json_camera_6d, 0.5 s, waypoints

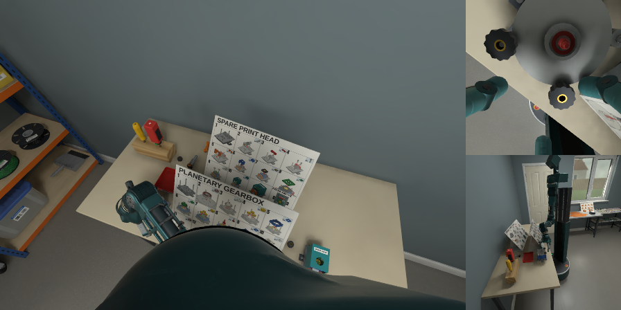R -319 238 768, 1 57 82, 99 8 -7, 79, tips 0 -48 152, 41 24 152, -41 24 152. Base. Camera 861, 0 -57 -82
{"arm": {"position": [-0.319, 0.238, 0.768], "rotation": [0.106, -0.816, 0.568, 0.994, 0.083, -0.067], "gripper": 0.079, "thumb": [0.000, -0.048, 0.152], "index": [0.041, 0.024, 0.152], "middle": [-0.041, 0.024, 0.152]}, "base": [0.000, 0.000, 0.000]}

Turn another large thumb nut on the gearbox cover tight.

{"arm": {"position": [-0.337, 0.240, 0.766], "rotation": [0.099, -0.821, 0.562, 0.995, 0.080, -0.058], "gripper": 0.080, "thumb": [0.000, -0.048, 0.152], "index": [0.041, 0.024, 0.152], "middle": [-0.042, 0.024, 0.152]}, "base": [0.000, 0.000, 0.000]}
